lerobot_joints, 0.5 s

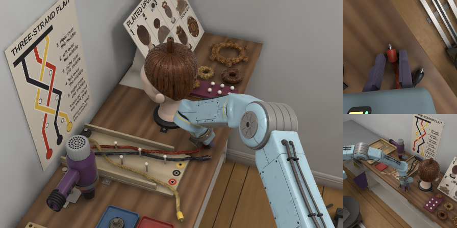R joints 61 68 24 68 -79 62 -90, 440 -566 20, -20 -39 -90, -89 45 1, 27. Torso joints 508. Camera 213 360 1056, 26 -67 -69, -94 -35 -1
{"j1.pos": 61.0, "j2.pos": 68.1, "j3.pos": 23.6, "j4.pos": 68.1, "j5.pos": -79.4, "j6.pos": 61.6, "j7.pos": -90.4, "grip.pos": 37, "t1.pos": 507.5}

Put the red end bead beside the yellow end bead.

{"j1.pos": 60.6, "j2.pos": 69.1, "j3.pos": 23.5, "j4.pos": 66.3, "j5.pos": -79.1, "j6.pos": 61.9, "j7.pos": -91.3, "grip.pos": 13, "t1.pos": 507.5}
